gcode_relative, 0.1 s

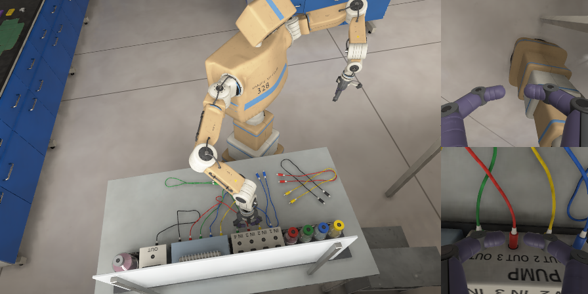R 366 -545 66, 10 -9 -99, 67 74 0, 21, tips 0 -19 130, 0 18 131. L 337 293 172, -13 -3 -99, 24 -97 0, 21, tips 0 19 130, 0 -19 131. Base. Camera 607 -859 1312, -41 38 -83, 77 64 -9

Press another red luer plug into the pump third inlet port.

T1 G91 G1 X-7.8 Y8.2 Z12.2 A-0.2 B0.4 C4.2 S21.1
T2 G91 G1 X0.0 Y0.0 Z0.0 A0.0 B0.0 C0.0 S21.6
